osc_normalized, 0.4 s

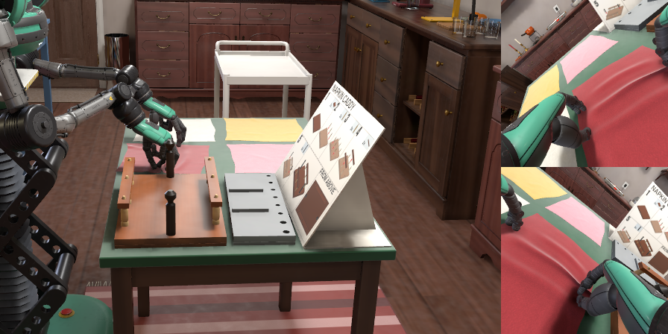R 360 52 776, 0 4 -100, 100 -7 -1, 9, tips 14 36 124, 21 48 122, 3 72 126, -10 38 59, -21 37 55. L 374 253 775, 0 -4 -100, -100 7 -1, 38, tips 12 -38 124, 21 -91 126, 4 -92 125, -10 -38 58, -21 -37 55. Base. Camera 385 -1682 1406, 12 93 -34, 99 -12 3

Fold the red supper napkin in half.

[0.000, 0.000, 0.000, 0.000, 0.000, 0.000, 0.99, 0.000, 0.000, 0.000, 0.000, 0.000, 0.000, 0.007, -0.063, -0.016, 0.000, 0.000, 0.000, 0.000, 0.000, 0.000, 0.000, 0.000, 0.000, 0.000, 0.000, 0.000, 0.15, 0.000, 0.000, 0.000, 0.000, 0.000, 0.000, 0.000, 0.000, 0.000, 0.000, 0.000, 0.000, 0.000, 0.000, 0.000, 0.000, 0.000, 0.000]
